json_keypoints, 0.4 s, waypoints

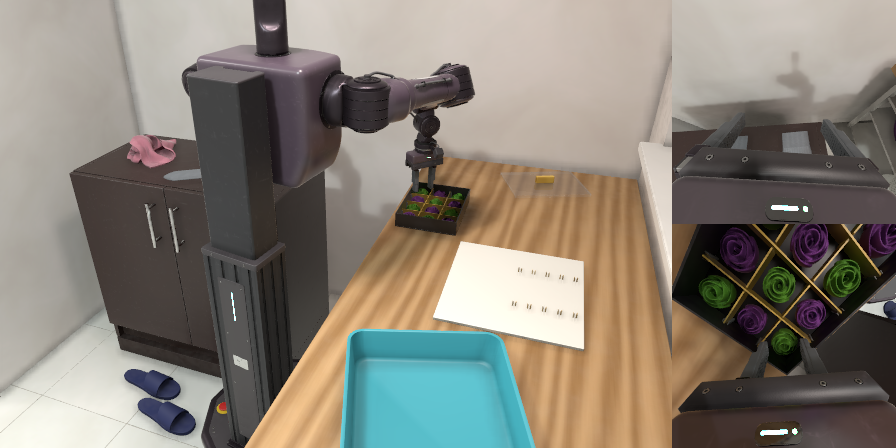R 582 -160 47, 0 0 -100, -82 58 0, 45. L 571 346 233, 73 18 -66, 8 -98 -18, 110. Base. Camera -956 -776 809, 75 46 -48, 51 -86 -2
{"right": {"points": [581.7, -160.2, 166.6, 608.4, -179.3, 46.7, 555.1, -141.7, 46.5]}, "left": {"points": [483.1, 324.3, 312.0, 575.9, 281.8, 221.4, 565.9, 409.3, 244.5]}, "base": [0.0, 0.0, 0.000]}

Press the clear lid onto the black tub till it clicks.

{"right": {"points": [574.3, -163.4, 204.8, 604.8, -173.1, 84.8, 544.0, -153.8, 84.7]}, "left": {"points": [483.4, 324.9, 312.4, 575.8, 282.1, 221.6, 565.8, 409.7, 244.3]}, "base": [0.4, 0.1, 0.000]}
